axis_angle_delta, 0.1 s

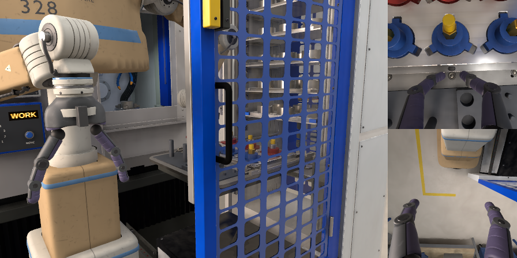R 339 -65 133, 0 0 -100, 0 100 0, 126, tips 0 -74 146, 0 74 147. L 22 485 24, 0 42 -91, 100 0 0, 27, tips 0 22 146, 0 -21 146. Base. Camera 833 -186 304, -80 58 -17, 59 81 -2

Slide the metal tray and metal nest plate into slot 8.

right position: 0.0 0.0 -0.1
left position: 0.0 0.0 -0.1; rotation: -0.88 0.38 -0.30 0.1; gripper: 2.8; thumb: 0.0 0.1 0.0; index: 0.0 -0.1 0.0
base: 0.0 0.0 0.0
